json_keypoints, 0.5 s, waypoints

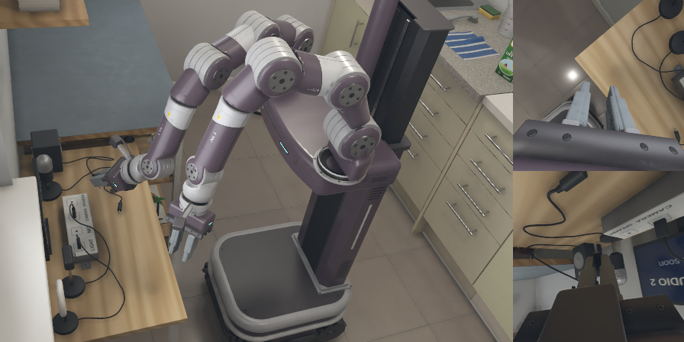R 589 -98 705, 59 -52 -62, 65 76 -1, 10. L 447 232 772, 22 19 -96, 66 -76 0, 27. Base. Camera 694 983 1806, -34 -64 -69, -93 33 15
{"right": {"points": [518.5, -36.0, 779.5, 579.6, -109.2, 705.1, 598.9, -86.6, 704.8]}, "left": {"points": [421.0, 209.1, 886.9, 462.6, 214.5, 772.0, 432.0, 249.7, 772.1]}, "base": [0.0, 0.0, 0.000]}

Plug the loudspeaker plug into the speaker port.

{"right": {"points": [518.8, -47.0, 757.9, 613.8, -99.2, 705.6, 621.7, -80.9, 705.5]}, "left": {"points": [421.1, 208.9, 886.9, 462.6, 214.4, 772.0, 432.0, 249.6, 772.1]}, "base": [0.1, -0.2, 0.000]}
